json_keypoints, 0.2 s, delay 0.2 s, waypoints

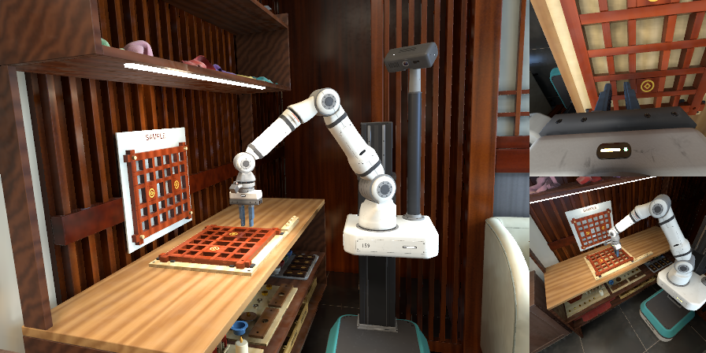R 318 -462 72, 1 0 -100, -5 -100 0, 22. Base. Camera 1615 -16 455, -95 -27 -15, -27 96 -5
{"arm": {"points": [317.2, -461.8, 192.5, 319.2, -441.4, 72.4, 316.9, -483.1, 72.6]}, "base": [0.0, 0.0, 0.000]}

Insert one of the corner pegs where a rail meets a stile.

{"arm": {"points": [181.7, -385.8, 191.9, 183.0, -365.0, 71.9, 180.6, -406.7, 71.9]}, "base": [-0.2, 0.0, 0.000]}
